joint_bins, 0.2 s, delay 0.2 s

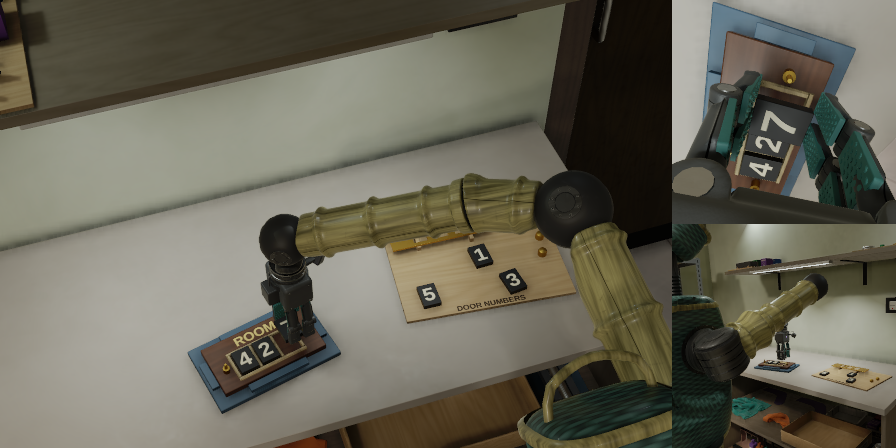R joints 112 -1 61 78 -60 -68 -37, 761 222 906, 0 0 -100, -97 -25 0, 49. Torso joints 579. Camera -345 388 2471, 63 -15 -76, -26 -97 -3

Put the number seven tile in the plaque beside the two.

128 128 128 128 128 129 128 90 128
